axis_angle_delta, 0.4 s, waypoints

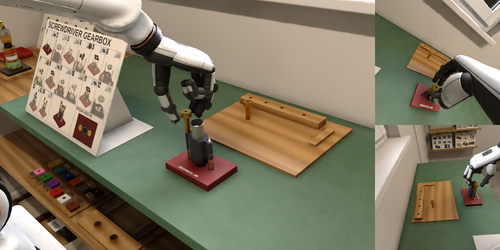R 525 -21 148, 0 0 -100, 98 -21 0, 33, tips 20 40 177, 34 94 178, 9 93 178, -14 56 89, -31 56 82. Base. Camera -20 -633 566, 58 65 -49, 71 -70 -8

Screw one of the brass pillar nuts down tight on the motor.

position: 0.0 0.0 0.2; gripper: 3.3; thumb: 0.0 0.0 0.0; index: 0.0 0.0 0.0; middle: 0.0 0.0 0.0; ring: -0.1 0.1 0.4; little: 0.1 -0.1 0.3
